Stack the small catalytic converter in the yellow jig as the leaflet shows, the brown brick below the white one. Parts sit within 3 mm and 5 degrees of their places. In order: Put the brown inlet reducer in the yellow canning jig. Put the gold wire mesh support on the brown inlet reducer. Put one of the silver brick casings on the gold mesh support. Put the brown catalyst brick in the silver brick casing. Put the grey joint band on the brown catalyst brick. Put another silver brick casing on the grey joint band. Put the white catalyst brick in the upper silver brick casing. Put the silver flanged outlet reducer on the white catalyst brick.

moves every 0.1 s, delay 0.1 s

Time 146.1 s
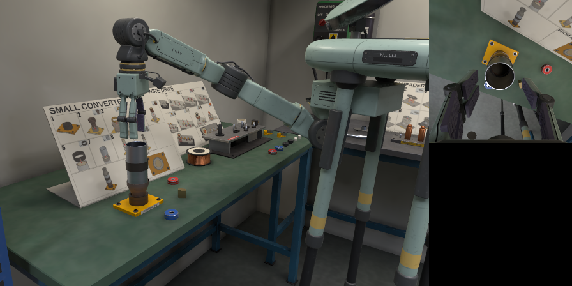C517 R450559472500600500519500598068e512532528

B549511500
B555513501
B552513501
B547511500
B534508500
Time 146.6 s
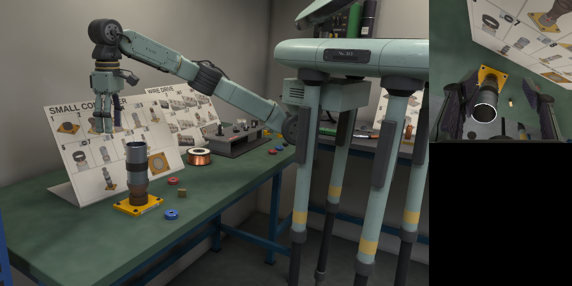C517 R427560487500600500519500598068e489532543

B519504500
hold
hold
hold
hold
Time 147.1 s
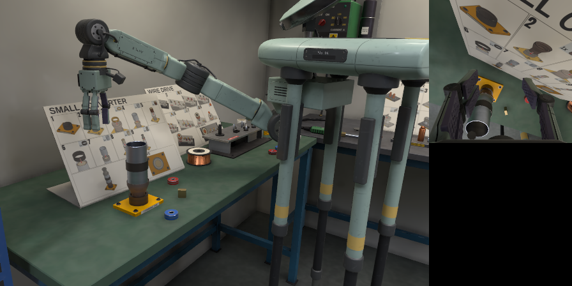C517 R421560491500600500519500598068e485532545

hold
hold
hold
R508501512500502500500
R517503525500505500500
